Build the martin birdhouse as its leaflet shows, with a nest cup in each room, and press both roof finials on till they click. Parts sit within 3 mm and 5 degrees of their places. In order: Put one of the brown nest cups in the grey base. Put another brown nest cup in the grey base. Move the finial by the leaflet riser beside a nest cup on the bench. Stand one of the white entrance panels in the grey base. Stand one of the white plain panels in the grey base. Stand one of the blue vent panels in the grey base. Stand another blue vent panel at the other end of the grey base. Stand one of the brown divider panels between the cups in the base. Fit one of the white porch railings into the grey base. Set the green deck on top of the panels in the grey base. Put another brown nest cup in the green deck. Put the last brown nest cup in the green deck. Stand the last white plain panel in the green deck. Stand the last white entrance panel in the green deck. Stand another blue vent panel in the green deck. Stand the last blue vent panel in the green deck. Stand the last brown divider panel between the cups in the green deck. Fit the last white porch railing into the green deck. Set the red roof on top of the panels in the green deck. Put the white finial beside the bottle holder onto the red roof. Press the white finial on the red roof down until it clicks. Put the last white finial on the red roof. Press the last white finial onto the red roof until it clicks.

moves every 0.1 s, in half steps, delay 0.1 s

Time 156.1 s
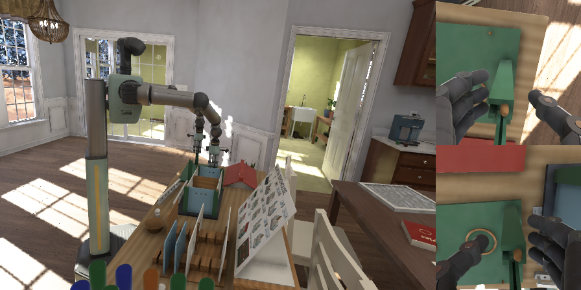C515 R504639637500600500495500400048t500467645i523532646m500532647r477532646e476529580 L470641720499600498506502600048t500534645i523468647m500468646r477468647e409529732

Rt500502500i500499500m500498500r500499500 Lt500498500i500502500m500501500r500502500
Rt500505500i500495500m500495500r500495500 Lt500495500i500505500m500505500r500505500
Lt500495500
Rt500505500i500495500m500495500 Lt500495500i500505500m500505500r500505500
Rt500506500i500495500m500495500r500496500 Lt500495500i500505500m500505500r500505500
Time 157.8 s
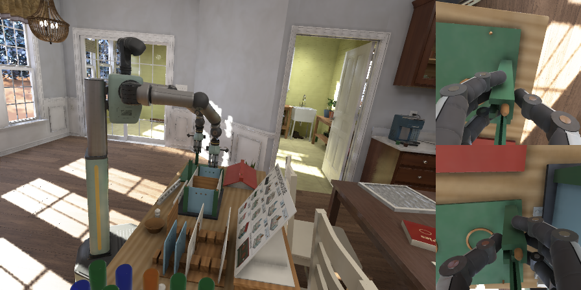C515 R504639637500600500495500400022t500486646i523511647m500525647r477514646e476529580 L470641720499600498506502600022t500514645i523490647m500474647r477490647e409529733

Ri500495500r500496500 Lt500500499i500505500r500505500
Ri500495500r500496500 Lt500498499i500501500m500501500r500501500
Ri500495500r500496500 Lt500489495i500504498m500506499r500504498
Rr500496500 Lt500479490i500508495m500512497r500508495
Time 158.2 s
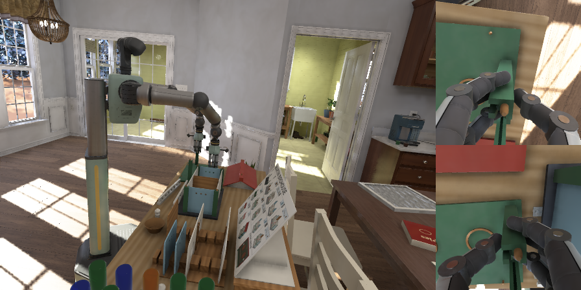C515 R504639637500600500495500400022t500485646i523506647m500525647r477510646e476529580 L470641720499600498506502600021t500513645i523494646m500474647r477494646e409529733

Rr500496500 Lt500474485i500512494m500515496r500512494
Rr500496500 Lt500479488i500508496r500508496
Rt500506497i500498499m500496499r500499499 Lt500480489i500505498m500518495r500505498
Rt500516493i500493497m500490498r500495497 Lt500481489m500521494
